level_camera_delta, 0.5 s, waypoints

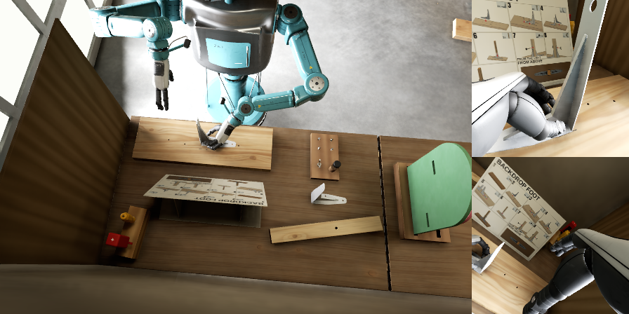R -232 952 575, 0 100 0, -14 0 -99, 96, tips 15 -12 123, 21 106 124, 4 106 125. L -110 1223 516, -69 72 9, 13 0 99, 27, tips 15 -26 124, 21 -68 126, 4 -67 125. Base. Camera 1294, 1 94 33, 100 -1 0

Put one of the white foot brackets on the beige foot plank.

R500499500500501500500 L496508500500500500491t500495500i500506500m500505500 B501500500
